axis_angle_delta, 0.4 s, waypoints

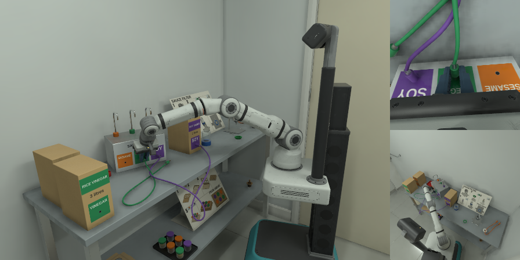R 731 348 873, 40 -32 -86, 63 78 0, 15. Base. Camera 91 1397 1370, 32 -90 -29, -95 -32 -4

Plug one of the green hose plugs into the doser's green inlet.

position: 1.5 -1.1 0.0; rotation: -0.45 -0.88 0.13 0.4; gripper: 0.0
